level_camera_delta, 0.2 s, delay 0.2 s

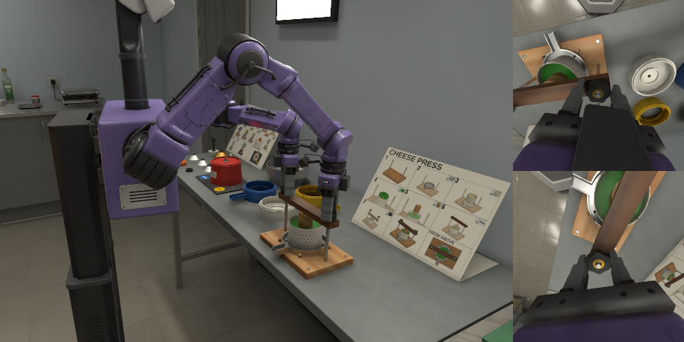R 204 448 959, 0 100 0, 45 0 89, 40. L 102 448 1142, -1 100 0, -14 0 99, 50. Base. Camera 620, 0 32 95, 100 -1 0

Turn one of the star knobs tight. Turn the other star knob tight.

R501500500500500500490 L501500500501387499501 B500500500
